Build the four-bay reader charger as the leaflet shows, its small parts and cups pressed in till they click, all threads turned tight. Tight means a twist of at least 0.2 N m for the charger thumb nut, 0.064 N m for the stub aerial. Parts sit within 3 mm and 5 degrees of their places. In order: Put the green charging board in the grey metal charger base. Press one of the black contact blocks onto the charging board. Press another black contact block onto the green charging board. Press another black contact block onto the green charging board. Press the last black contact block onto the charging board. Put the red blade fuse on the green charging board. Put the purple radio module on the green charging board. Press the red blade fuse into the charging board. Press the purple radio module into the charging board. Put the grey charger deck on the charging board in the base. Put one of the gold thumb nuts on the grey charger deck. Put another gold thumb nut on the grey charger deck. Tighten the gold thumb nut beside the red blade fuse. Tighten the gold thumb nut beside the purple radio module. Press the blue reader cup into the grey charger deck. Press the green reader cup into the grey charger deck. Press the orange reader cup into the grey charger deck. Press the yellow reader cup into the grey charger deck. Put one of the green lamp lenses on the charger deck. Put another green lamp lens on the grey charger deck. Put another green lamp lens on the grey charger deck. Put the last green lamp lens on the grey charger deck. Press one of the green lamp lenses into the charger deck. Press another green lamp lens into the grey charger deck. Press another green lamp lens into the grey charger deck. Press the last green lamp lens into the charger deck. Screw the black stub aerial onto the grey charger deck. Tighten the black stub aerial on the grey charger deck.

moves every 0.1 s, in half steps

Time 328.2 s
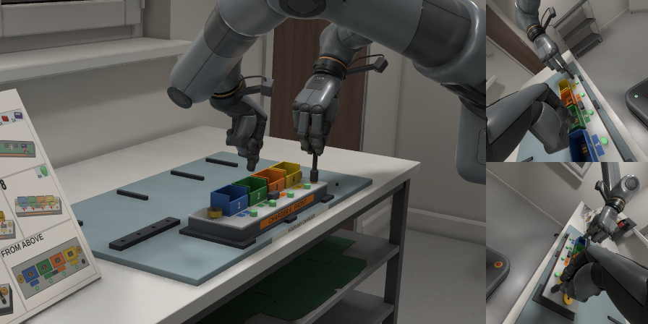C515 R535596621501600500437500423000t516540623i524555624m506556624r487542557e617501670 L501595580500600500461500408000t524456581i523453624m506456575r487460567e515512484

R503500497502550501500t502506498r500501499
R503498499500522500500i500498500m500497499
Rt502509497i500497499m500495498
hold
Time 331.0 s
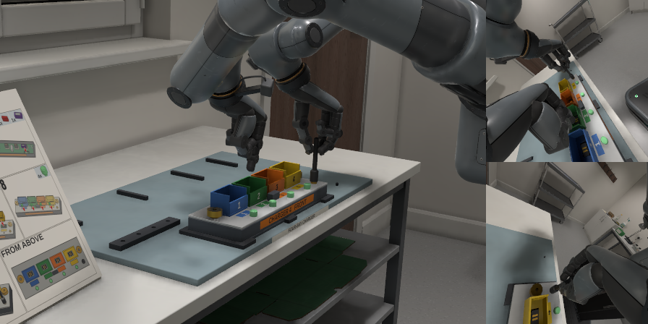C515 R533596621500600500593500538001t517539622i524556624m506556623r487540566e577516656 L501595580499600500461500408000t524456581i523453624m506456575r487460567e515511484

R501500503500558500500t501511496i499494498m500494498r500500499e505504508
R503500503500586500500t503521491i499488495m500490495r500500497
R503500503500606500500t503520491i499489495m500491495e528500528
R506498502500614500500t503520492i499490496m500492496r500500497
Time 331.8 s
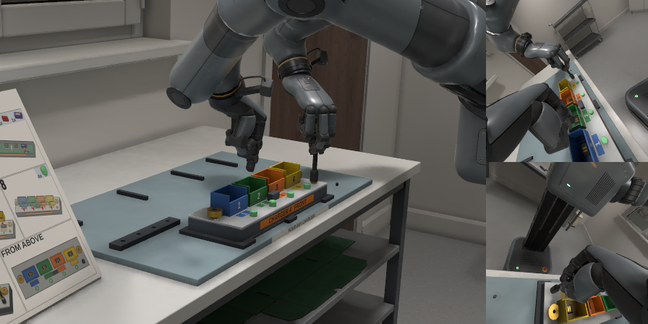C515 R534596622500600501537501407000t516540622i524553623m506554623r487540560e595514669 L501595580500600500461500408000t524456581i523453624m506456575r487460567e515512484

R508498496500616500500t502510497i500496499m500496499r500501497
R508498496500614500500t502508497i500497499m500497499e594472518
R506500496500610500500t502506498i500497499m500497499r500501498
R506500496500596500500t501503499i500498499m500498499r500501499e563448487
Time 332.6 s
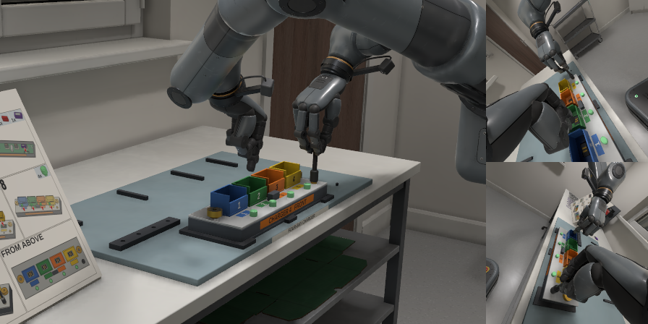C515 R535595621501600500426500433000t516539623i524554624m506557625r487542557e618496667 L501595580500600500461500408000t524456581i523453624m506456575r487460567e515511484

R503502499500482500500t500500499m500500499e501524515
R502504501500452500500t500499500i500502500m500501500
R501504503500428500500t500498499i500503500m500502500e481574540
R501502503500412500500t500495500i501506500m500505500r500499501
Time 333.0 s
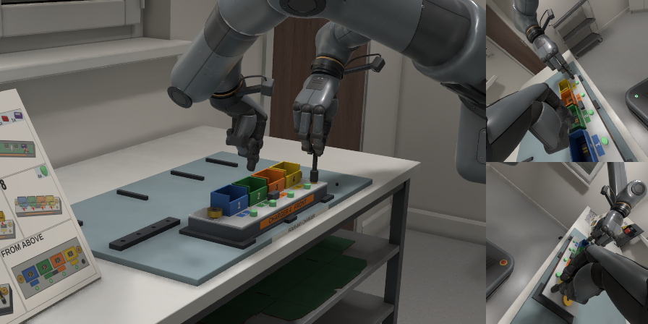C515 R535596622500600501457501410004t516537622i524557624m506558624r487542557e617506672 L501595580499600500461500408000t524456581i523453624m506456575r487460567e515511484

R501502498498400499500t500492501i501510500m500509501r500499505e433548507
R498500499497390501500t500493501m500509501r500498506
R496498500499392502500i500504500m500505500r500499506e413530482
R497500501500410500500t500497500m500501500r500500505
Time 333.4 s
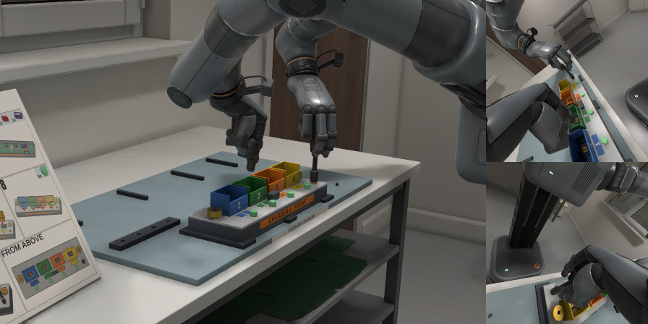C515 R535596622500600499534499406020t516530623i525566624m506567624r487540564e601516672 L501595580499600500461500408000t524456581i523453624m506456575r487460567e515511484

R497506501500436500500m500499500
R497518501502468501500r500500502
R499528502m500499500e483506494
R502536501e488510498
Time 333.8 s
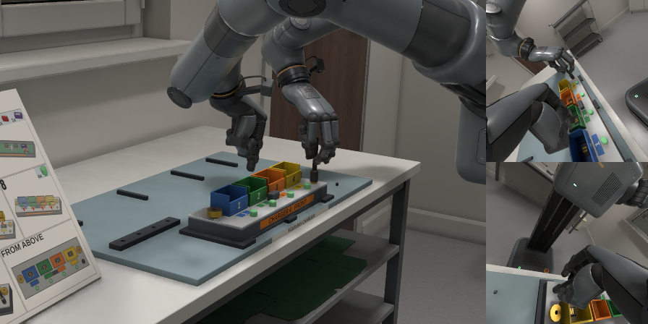C515 R535601622500600500553500415021t516528623i525566624m506566624r487540566e593519670 L501595580499600500461500408000t524456581i523453624m506456575r487460567e515511484

R500538500e490512498
R500530500
R500516500
hold
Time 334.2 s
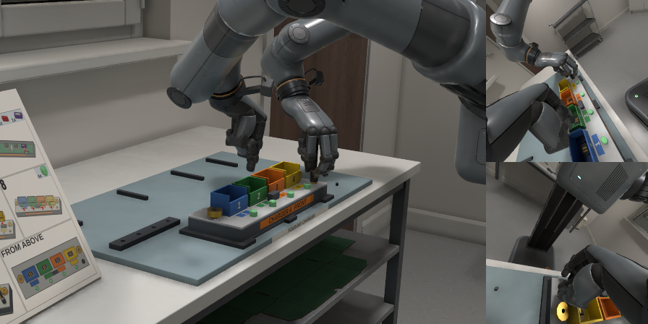C515 R535606622500600500553500415021t516528623i525566624m506566624r487540566e592521670 L501595580500600500461500408000t524456581i523453624m506456575r487460567e515511484

R500502500
hold
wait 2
Rt500504500i500497500m500496500
R500502500i499491500m500495500
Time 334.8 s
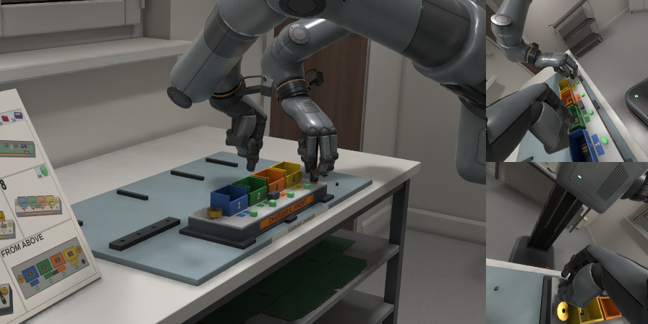C515 R535606622500600500553500415017t516530623i525564624m506564624r487540566e591521670 L501595580499600500461500408000t524456581i523453624m506456575r487460567e515511484

Rt500504500i500497500m500495500
R500502500t500504500i500496500m500495500
R500502500i500497500
R500502500500502500500t501500500i500501500m500499500
R502502501500514500500t502514495i500495497m500493496r500500499
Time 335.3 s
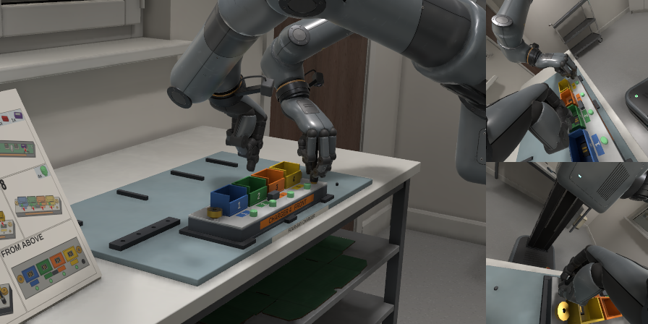C515 R535607622500600500552500415010t517533624i525559625m506560625r487540566e591522670 L501595580499600500461500408000t524456581i523453624m506456575r487460567e515511484

R502502501500528500500t504528488i499488495m500487493r500500497
R502502501498540499500t503529487i499487495m500486493e529492513
R503500499498550499500t503525489i499489496m500487494r500500497
R503500499500554500500t504528487i499488495m500485492r500500497
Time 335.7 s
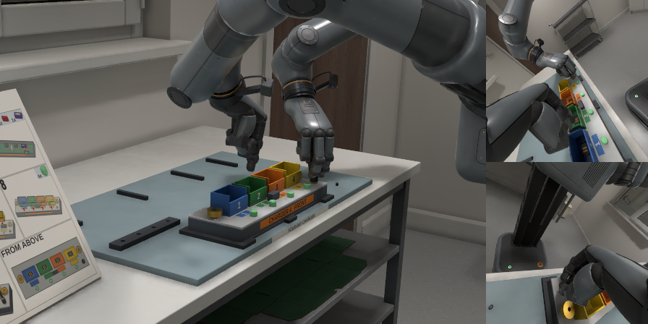C515 R535607622500600500526500403006t517536622i524557623m506559624r487540563e598520672 L501595580500600500461500408000t524456581i523453624m506456575r487460567e515511484

R503500499501556498500t504531484i499486494m500483491r500500497e541478509
R503500499501554498500t505534482i499484493m500481490r500500497
R503500497500554500500r500500497
R505500498500554500500
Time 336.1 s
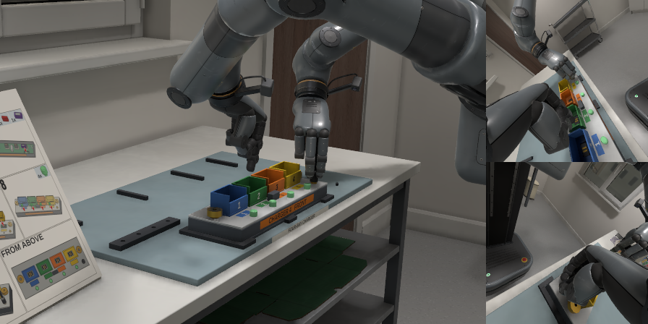C515 R535607622500600500484500401005t517536622i524557623m506559624r487540559e606516674 L501595580500600500461500408000t524456581i523453624m506456575r487460567e515512484

R504500500501552498500i499485494r500501498e529466496
R503500497501544498500
R503500497500534500500t505532484i499485494m500481490r500501499
R504500500500520500500t505531484i499487494m500482490r500501499
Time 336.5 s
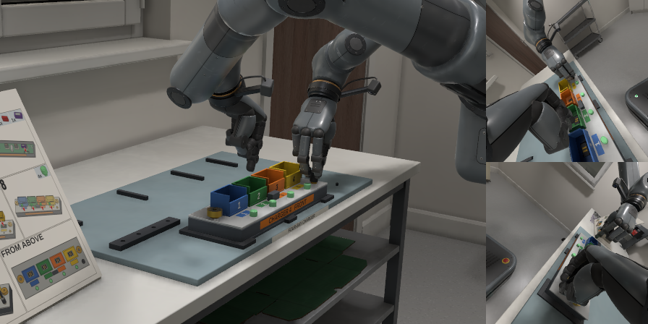C515 R535607621500600499452499412005t516536622i524557624m506559624r487541557e611510673 L501595580500600500461500408000t524456581i523453624m506456575r487460567e515511484

Rt504529486i499487495m500483491r500501499
R503500499t504528487i499488495r500501499
Rt504527487m500484491
Rt503521492i499491497m500488494
R503500499503500499500t501507498i500497499m500496498
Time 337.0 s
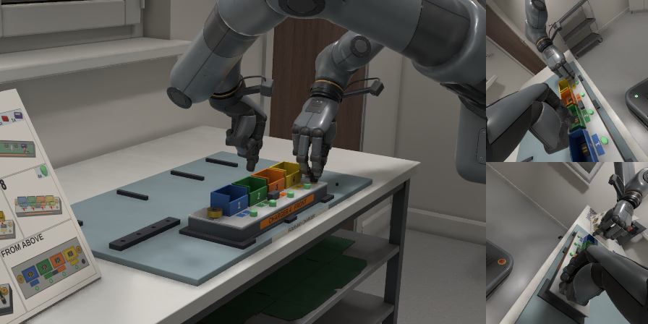C515 R535607621500600499449499414006t516536622i524557624m506559624r486543556e612509673 L501595580500600500461500408000t524456581i523453624m506456575r487460567e515511484

R503498499503494499500t500499500i500501500m500501500
R502498501503464499500t500499500i500501500m500501500e488526508
R501496503500430500500t500499500i500502500m500501500e468548511
R499496504500404500500t500498500i500502500m500502500
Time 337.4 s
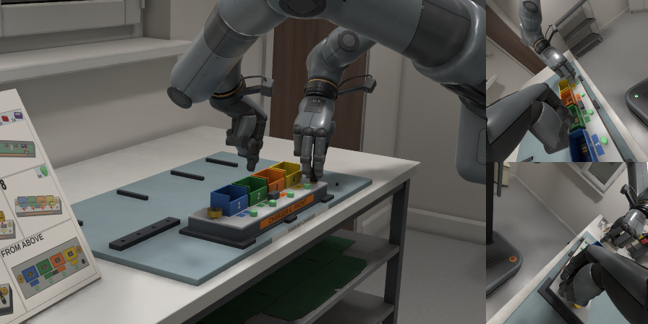C515 R535607622500600500473500404010t516534623i525559624m506562625r486543556e609514674 L501595580499600500461500408000t524456581i523453624m506456575r487460567e515511484

R497498501500390500500t500495500i500505500m500504500r500499502e423542488
R497498501498398499500i500505500m500504499r500499505
R496498500498414499500m500502499r500499505e433522475
R497500501500450500500t501498501r500499506
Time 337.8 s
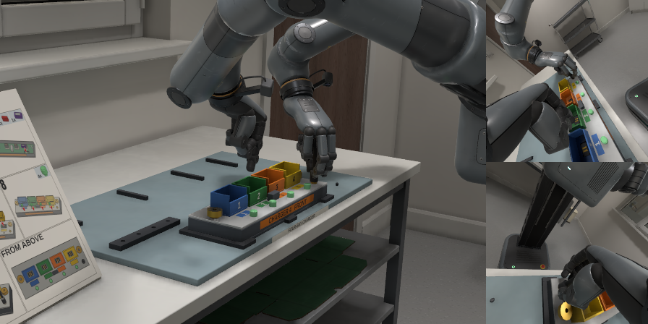C515 R535606622500600499546499411019t516529623i525564624m506566624r487541560e593522671 L501595580499600500461500408000t524456581i523453624m506456575r487460567e515511484

R500500500502482501500r500499505
Rm500499501r500499504
hold
Rt500503500i500499500m500498500r500500502
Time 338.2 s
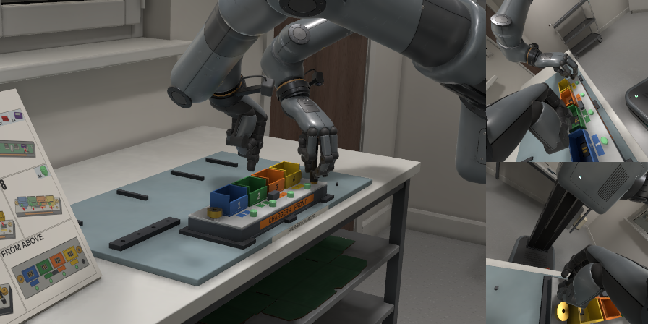C515 R535606622500600500553500415021t517528624i525565624m506565625r487540566e592522670 L501595580499600500461500408000t524456581i523453624m506456575r487460567e515511484

Rt500506500i500497501m500494500r500500501
R500502500
Rt500505500i500496500m500495500
R500502500t500501499i500498499m500499499
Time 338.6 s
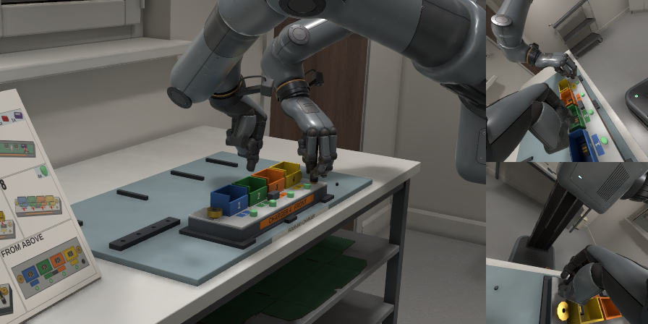C515 R535606622500600500553500415012t517533624i525562625m506560625r487540567e592522670 L501595580499600500461500408000t524456581i523453624m506456575r487460567e515511484

R500504500t502514495i499493498m500493497r500500498
R500504500500504500500t503526489i499488496m500487494r500500497
R502502501501514498500t504533485i499485494m500484492r500500497
R503502499501528498500t505535482i499484493m500482491r500500497
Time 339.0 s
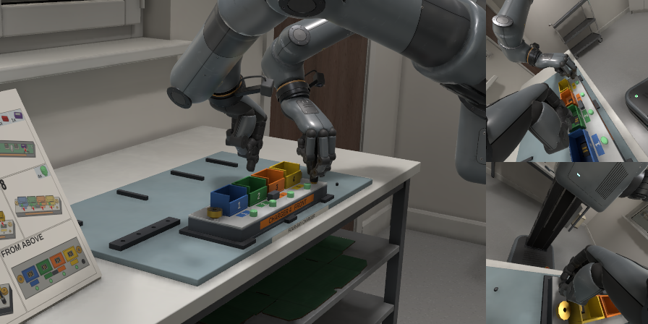C515 R534607622500600500549500413006t517536623i524557624m506559624r487540564e592522670 L501595580500600500461500408000t524456581i523453624m506456575r487460567e515511484

R503502499500540500500t505535481m500482490r500500497
R503502499500550500500r500500497e537486514
R503502497500554500500t505534482r500500497
R503502497500554500500t504532483i499486493r500500497
